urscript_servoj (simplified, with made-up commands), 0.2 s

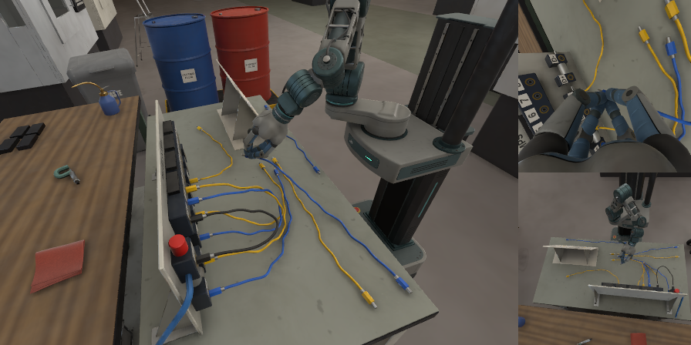R joints 44 -92 14 123 41 27 -83, 558 1 161, 52 -29 -80, -15 89 -43, 0, tips 0 -7 158, 15 0 160, 0 13 160, -9 0 159. Torso joints 584. Base. Camera 693 653 632, -18 -74 -65, -96 28 -6
servoj([0.7676, -1.6003, 0.2370, 2.1515, 0.7129, 0.4684, -1.4440])
rq_move(254)
set_thumb([0.000, -0.007, 0.158])
set_index([0.015, 0.000, 0.160])
set_middle([0.000, 0.013, 0.160])
set_ring([-0.009, 0.000, 0.159])
set_torso([0.584])
set_base([0.000, 0.000, 0.0000])

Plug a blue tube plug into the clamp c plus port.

servoj([0.7552, -1.4749, 0.2535, 2.0365, 0.6031, 0.4207, -1.6781])
rq_move(255)
set_thumb([0.000, 0.020, 0.138])
set_index([-0.028, 0.000, 0.126])
set_middle([0.000, -0.031, 0.126])
set_ring([0.032, 0.000, 0.126])
